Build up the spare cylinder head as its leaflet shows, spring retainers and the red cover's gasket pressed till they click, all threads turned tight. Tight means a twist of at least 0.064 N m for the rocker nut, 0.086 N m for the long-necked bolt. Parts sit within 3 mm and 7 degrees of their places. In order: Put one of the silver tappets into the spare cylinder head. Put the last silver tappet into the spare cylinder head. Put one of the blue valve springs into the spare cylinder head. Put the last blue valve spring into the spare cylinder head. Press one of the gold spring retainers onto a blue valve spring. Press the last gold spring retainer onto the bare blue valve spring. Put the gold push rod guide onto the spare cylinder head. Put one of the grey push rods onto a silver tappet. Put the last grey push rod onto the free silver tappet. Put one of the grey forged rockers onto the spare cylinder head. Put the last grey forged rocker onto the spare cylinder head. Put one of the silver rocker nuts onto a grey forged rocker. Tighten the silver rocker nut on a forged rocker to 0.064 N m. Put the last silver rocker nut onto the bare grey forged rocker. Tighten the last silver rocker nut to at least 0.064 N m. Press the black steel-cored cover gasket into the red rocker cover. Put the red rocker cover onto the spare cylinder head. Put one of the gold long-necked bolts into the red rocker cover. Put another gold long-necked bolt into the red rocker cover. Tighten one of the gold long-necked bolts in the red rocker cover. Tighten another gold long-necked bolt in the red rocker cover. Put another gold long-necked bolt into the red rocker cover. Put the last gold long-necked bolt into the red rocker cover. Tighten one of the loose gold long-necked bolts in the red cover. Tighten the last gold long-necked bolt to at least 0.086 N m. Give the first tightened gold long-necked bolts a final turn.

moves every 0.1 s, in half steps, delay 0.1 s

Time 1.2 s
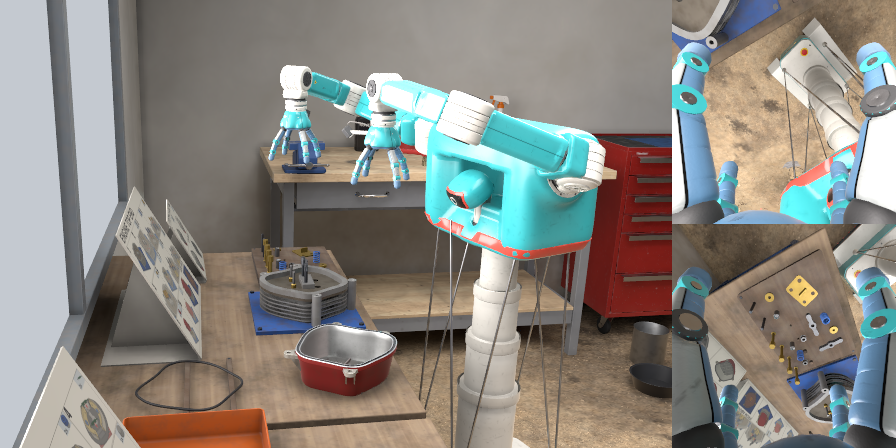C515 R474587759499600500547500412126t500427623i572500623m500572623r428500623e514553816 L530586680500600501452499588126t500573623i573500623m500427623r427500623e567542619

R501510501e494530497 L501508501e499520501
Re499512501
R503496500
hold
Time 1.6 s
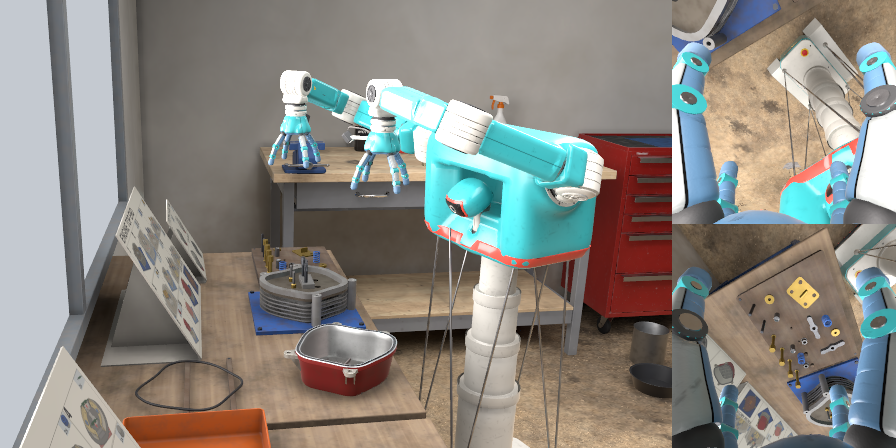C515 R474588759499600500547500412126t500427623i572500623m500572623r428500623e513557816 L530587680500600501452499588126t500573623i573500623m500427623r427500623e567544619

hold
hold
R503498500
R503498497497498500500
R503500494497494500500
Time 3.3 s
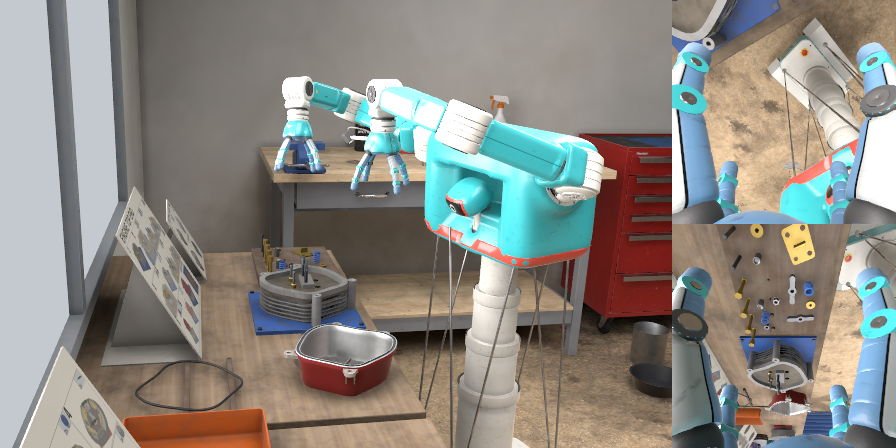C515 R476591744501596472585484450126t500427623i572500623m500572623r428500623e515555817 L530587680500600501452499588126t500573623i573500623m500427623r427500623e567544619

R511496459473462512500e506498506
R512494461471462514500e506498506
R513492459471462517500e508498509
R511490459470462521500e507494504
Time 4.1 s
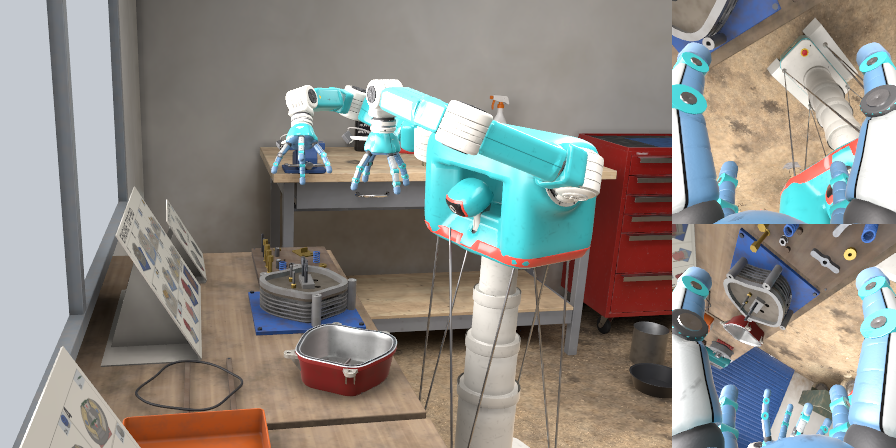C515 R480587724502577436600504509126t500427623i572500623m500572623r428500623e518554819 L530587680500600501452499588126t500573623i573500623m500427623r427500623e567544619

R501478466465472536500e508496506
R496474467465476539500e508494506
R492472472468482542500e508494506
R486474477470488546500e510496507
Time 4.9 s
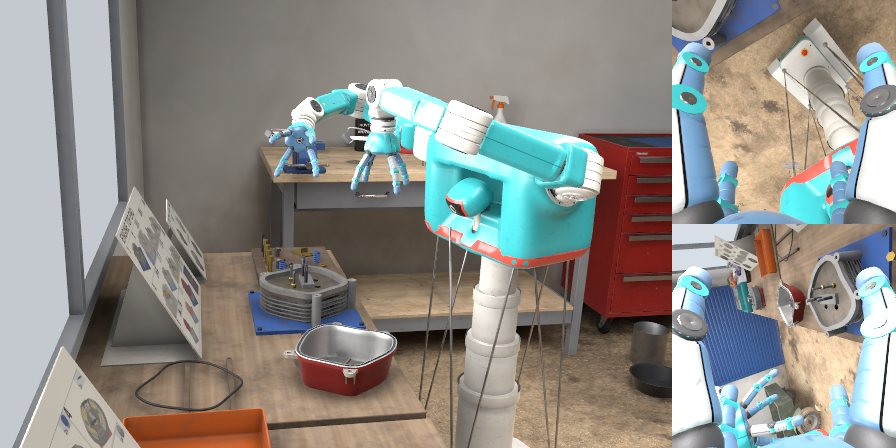C515 R474576712483537409569571516126t500427623i572500623m500572623r428500623e521552822 L530587680500600501452499588126t500573623i573500623m500427623r427500623e567544619

R459478506484522552500e508496506
R455482513487532544500
R454488516488538531500
R457496519488542517500e494502497
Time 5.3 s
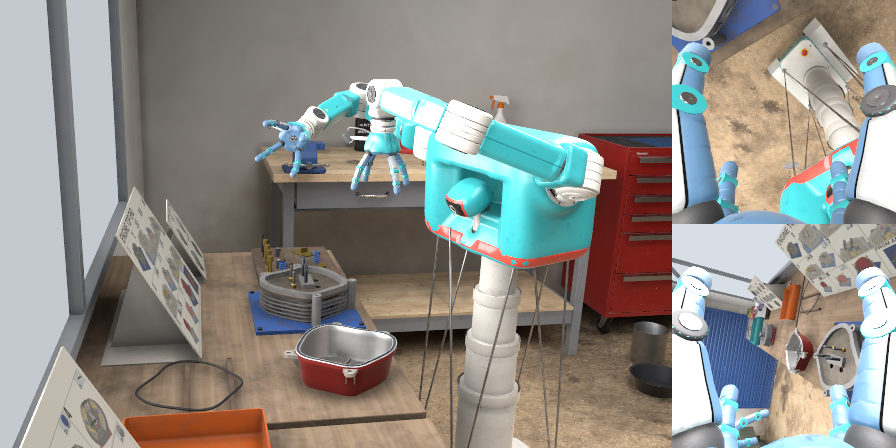C515 R464572714456516411541591496126t500427623i572500623m500572623r428500623e522552823 L530587680500600501452499588126t500573623i573500623m500427623r427500623e567544619

R461502521483546503500e489506494
R469512522476548487500e483502486
R476512521468546475500
R480514519461548465500
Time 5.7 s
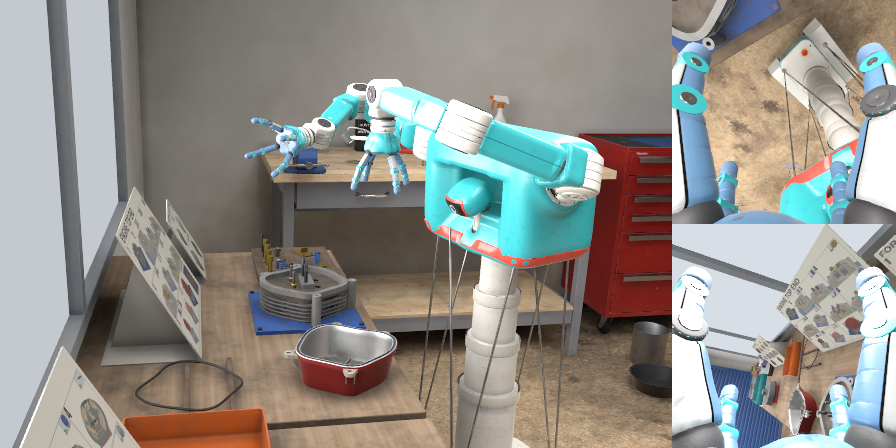C515 R455573719429506430538587469126t500427623i572500623m500572623r428500623e519552820 L530587680500600501452499588126t500573623i573500623m500427623r427500623e567544619

R484516518451550455500e471498470
R490512515443552447500e468490461
R494508511440552444500e470486460
R498506510450548448500e475480460
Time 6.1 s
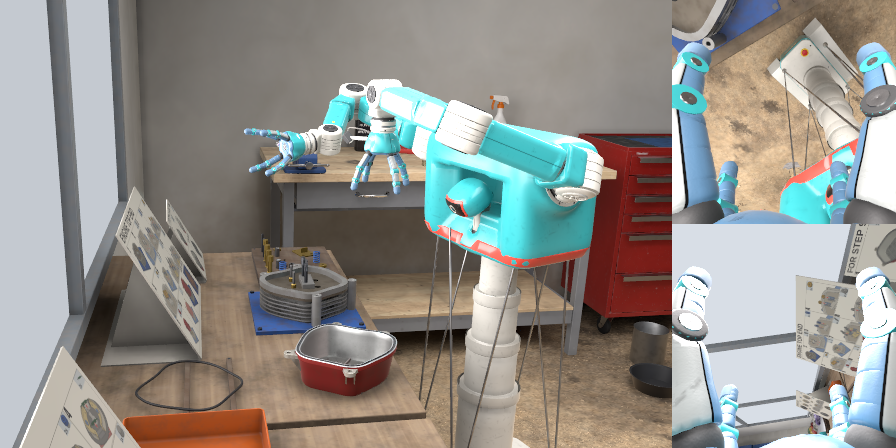C515 R451577723411513457543550425126t500427623i572500623m500572623r428500623e513551813 L530587680500600501452499588126t500573623i573500623m500427623r427500623e567544619

R500502514464544454500e484476466
R503500520479540459500e491474473
R507502527494534462500
R508502537508528465500
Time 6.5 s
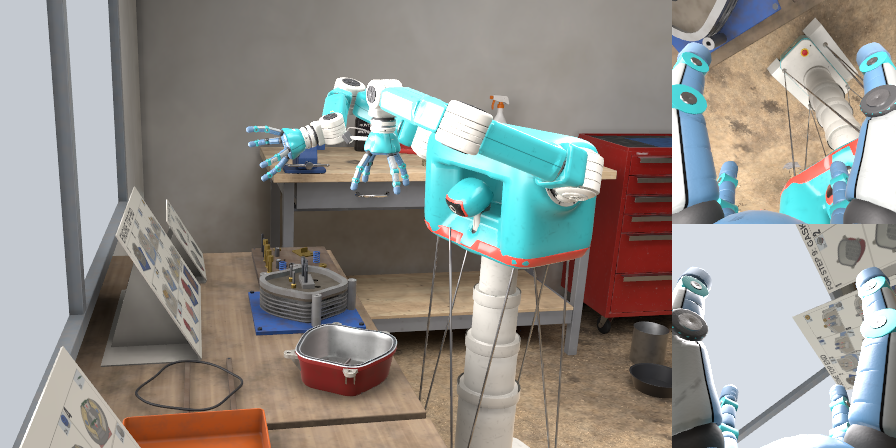C515 R451579727409536481526516405126t500427623i572500623m500572623r428500623e510546807 L530587680500600501452499588126t500573623i573500623m500427623r427500623e567544619

R508504548519522465500
R510508557530514462500
R513508562536504460500
R517508561536496460500
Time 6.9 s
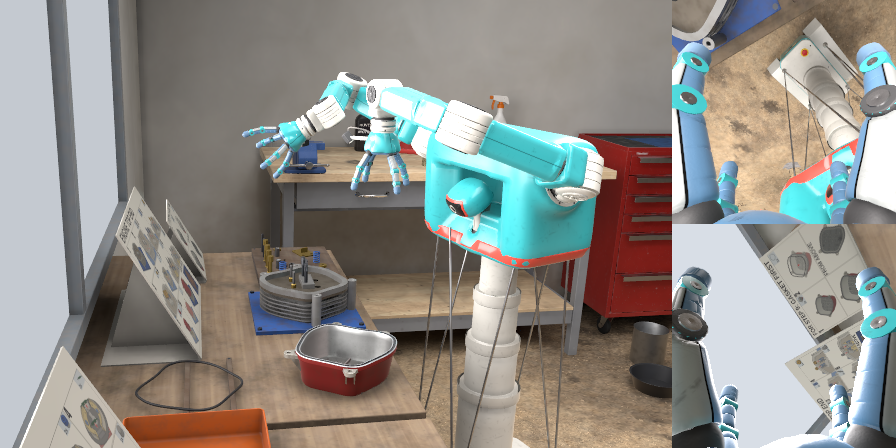C515 R453582738421562502519526405126t500427623i572500623m500572623r428500623e513543808 L530587680500600501452499588126t500573623i573500623m500427623r427500623e567544619

R520508555533490460500
R523506550529484461500
R523502544526480464500
R523500541522478465500
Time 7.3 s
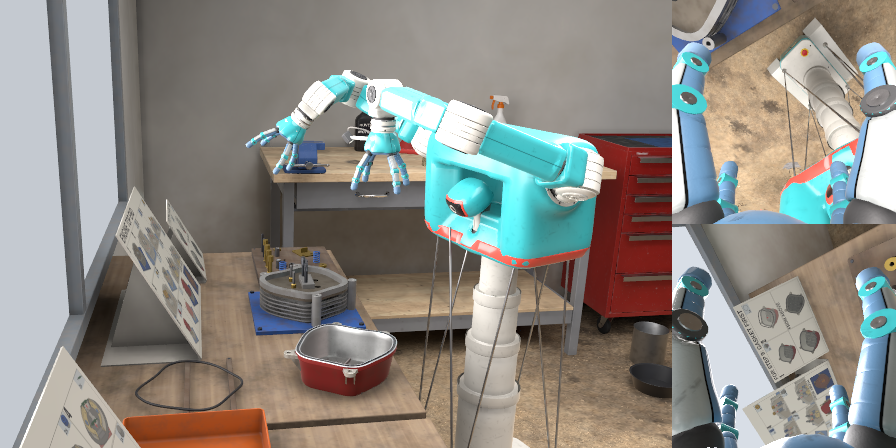C515 R458584751442581512537540416126t500427623i572500623m500572623r428500623e516542811 L530587680500600501452499588126t500573623i573500623m500427623r427500623e567544619

R525500537518476466500
R526498533513476468500
R526496527509476469500
R526494524506474469500
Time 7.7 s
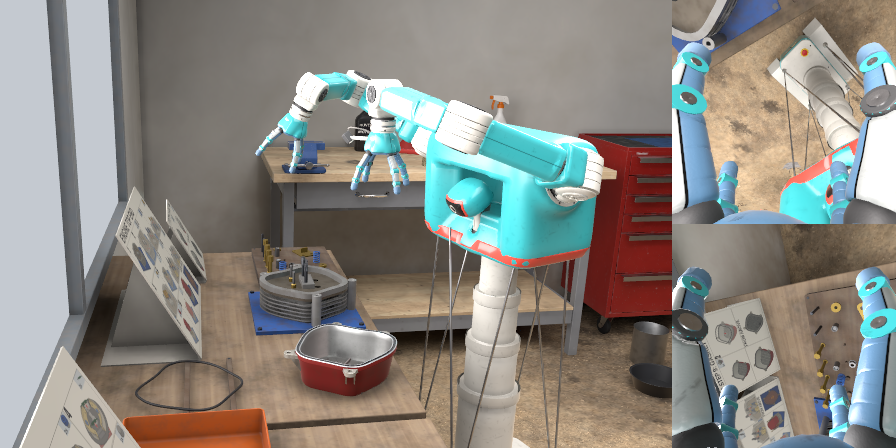C515 R464585758462591514561536430126t500427623i572500623m500572623r428500623e518543815 L530587680500600501452499588126t500573623i573500623m500427623r427500623e567544619

R525494520503474472500
R525492517502476476500
R524492516500476477500
R524490513499476479500
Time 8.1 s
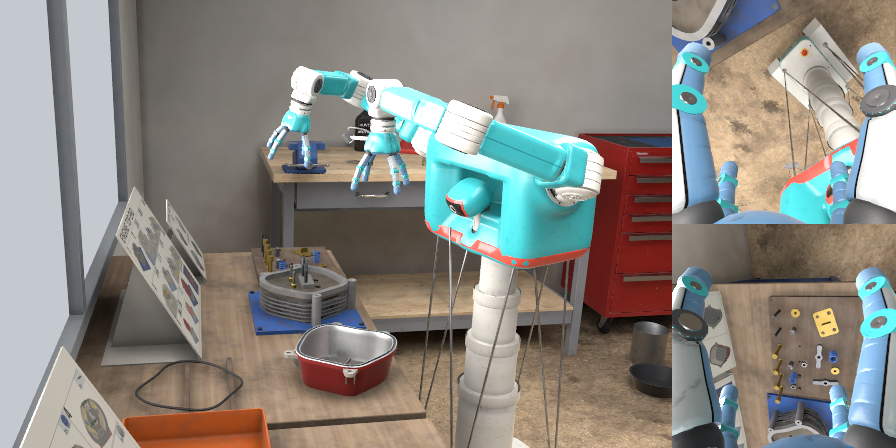C515 R470584762478597510580524444126t500427623i572500623m500572623r428500623e520543817 L530587680500600501452499588126t500573623i573500623m500427623r427500623e567544619

R522490512497478480500
R518490510495480483500
R517490509495482486500
R515490507496484487500
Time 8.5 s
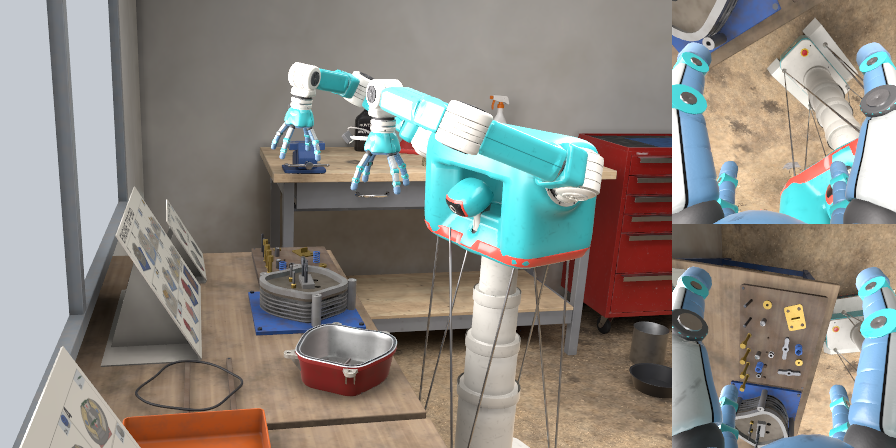C515 R474583764491599505590510458126t500427623i572500623m500572623r428500623e522544819 L530587680500600501452499588126t500573623i573500623m500427623r427500623e567544619

R514490506496486490500
R513492504496488493500
R510494504496490493500
R507494504497492494500
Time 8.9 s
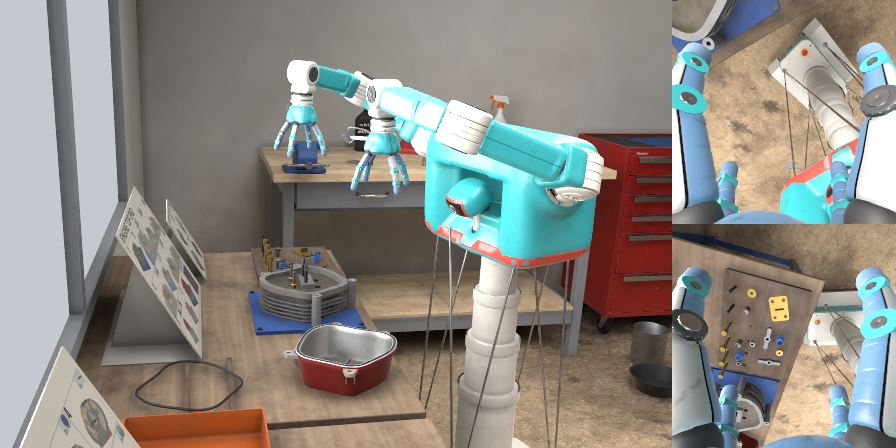C515 R477581765498600501595503468126t500427623i572500623m500572623r428500623e522544820 L530587680500600501452499588126t500573623i573500623m500427623r427500623e567544619

R506494503499494496500
hold
hold
hold
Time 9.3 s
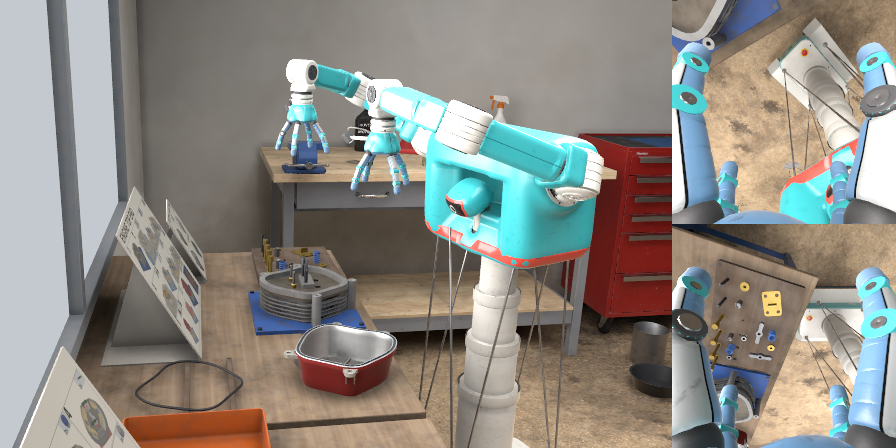C515 R478581766500600500596500471126t500427623i572500623m500572623r428500623e523544820 L530587680500600501452499588126t500573623i573500623m500427623r427500623e567544619

hold
hold
R504496501
hold
R501496501
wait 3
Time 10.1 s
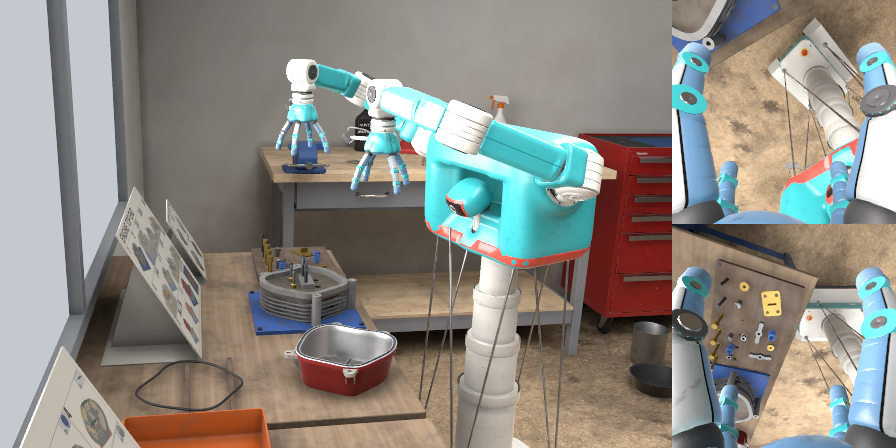C515 R478581766500600500596500471126t500427623i572500623m500572623r428500623e523544820 L530587680500600501452499588126t500573623i573500623m500427623r427500623e567544619

L503496497500502500500
L503494492500508500500
L505492482499514501500
L508490473499520501500e513488479
L510486465499526501500e520482469
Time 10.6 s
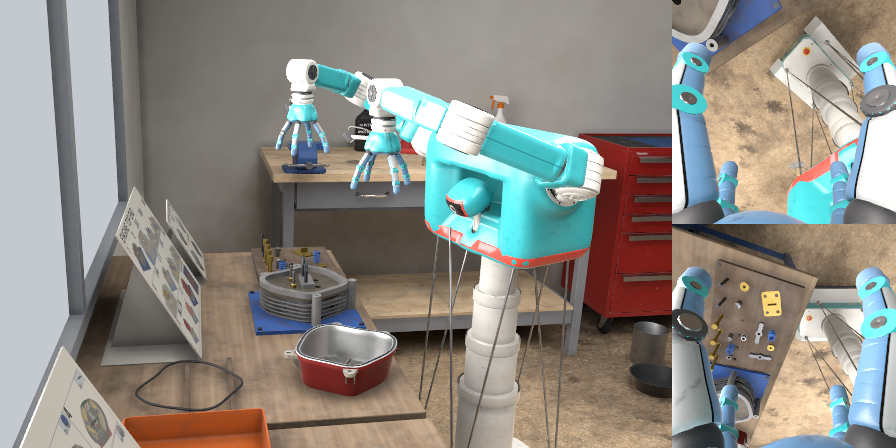C515 R478581766500600500596500471126t500427623i572500623m500572623r428500623e523544820 L530586677499600500459499591126t500573623i573500623m500427623r427500623e569543616

L513482456499532501500e523484464
L516482451499538501500e528486459
L519482445499542501500e535482455
L525480442497546500500e540480453
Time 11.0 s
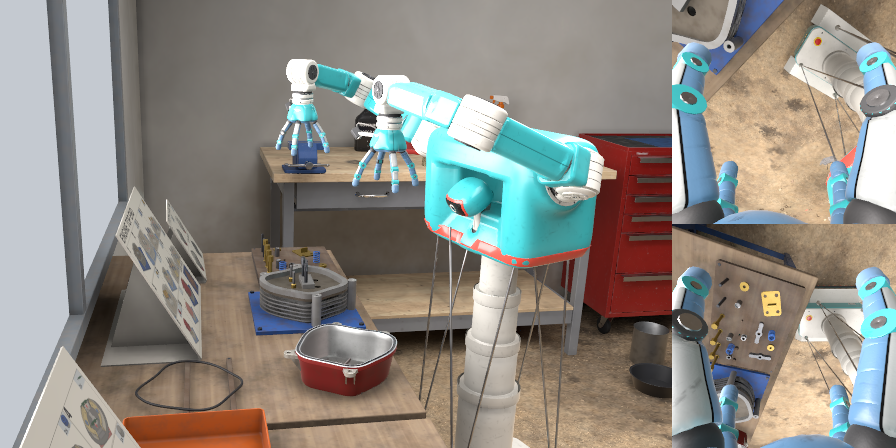C515 R478581766500600500596500471126t500427623i572500623m500572623r428500623e523544820 L533583667498600500484500599126t500573623i573500623m500427623r427500623e575540607

L531482437496552501500e545482451
L536482434497554500500e552484447
L541484433496556499500e557482450
L544486433496558499500e562482451
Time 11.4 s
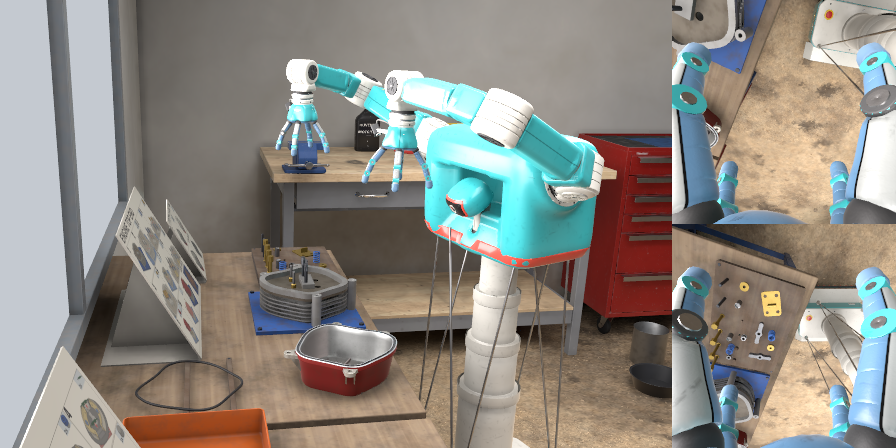C515 R478581766500600500596500471126t500427623i572500623m500572623r428500623e523544820 L540580653496600498523502597126t500573623i573500623m500427623r427500623e587536595

L549486436497558497500e563488453
L552488439497558497500e566490456
L555492441497558497500e570490460
L556494449499558496500e571492464
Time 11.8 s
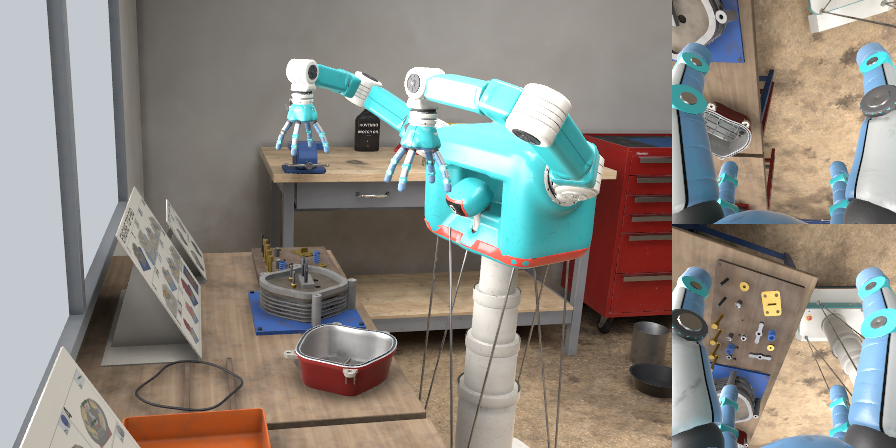C515 R478581766500600500596500471126t500427623i572500623m500572623r428500623e523544820 L550578639496600497563504578126t500573623i573500623m500427623r427500623e602533585

L557498453499556496500e570496469
L556500457499552496500e566500473
L554500464500548494500e563500478
L551502470501544496500e560502481
